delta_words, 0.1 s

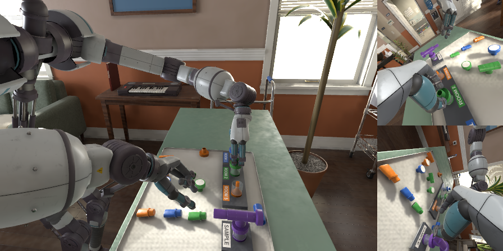R -5 444 480, 64 77 -10, 15 0 99, 24, tips 21 27 153, 22 89 155, 9 54 93. L 172 490 729, 0 100 2, 11 -2 99, 29, tips 22 -33 153, 30 -82 155, 6 -83 154. Base. Camera 592, -1 43 90, 100 3 0

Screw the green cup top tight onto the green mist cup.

R right 0 open 1t500500500i500499500m500500500 L left 2 near 2 tipnear 1 ccw 19 close 1t500500500i500500500m500500500 B500500500
